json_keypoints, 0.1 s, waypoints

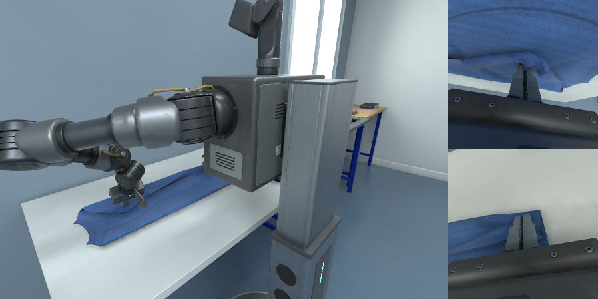R 584 -208 38, 74 0 -67, 0 -100 0, 3. L 489 286 40, 58 -4 -81, 7 100 -1, 3. Base. Camera -339 569 531, 66 -67 -33, -71 -70 -1
{"right": {"points": [495.3, -208.5, 118.2, 584.3, -196.7, 37.8, 584.4, -220.2, 37.8]}, "left": {"points": [419.0, 290.9, 137.1, 489.8, 297.1, 39.7, 488.3, 274.2, 39.8]}, "base": [0.0, 0.0, 0.000]}

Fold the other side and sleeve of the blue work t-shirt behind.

{"right": {"points": [495.5, -209.5, 118.5, 584.4, -199.8, 37.8, 584.4, -219.8, 37.9]}, "left": {"points": [417.9, 290.7, 136.7, 488.3, 295.8, 39.1, 487.0, 275.8, 39.2]}}
